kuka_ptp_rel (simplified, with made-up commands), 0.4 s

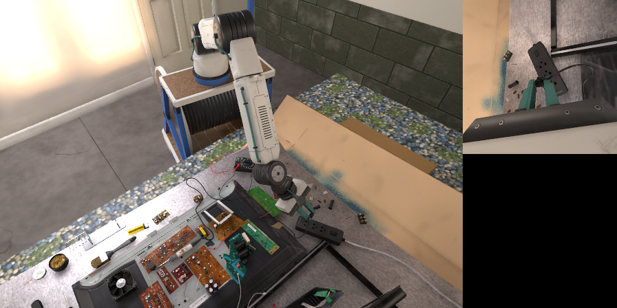R joints 8 60 81 69 34 -84, 1021 -27 75, 44 47 -77, 39 -87 -31, 17. Camera 1389 -451 930, -63 27 -73, 44 90 -5

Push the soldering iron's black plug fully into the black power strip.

PTP_REL {A1 0.07, A2 1.28, A3 0.74, A4 13.45, A5 -0.66, A6 -28.24}
GRIP(0.6)
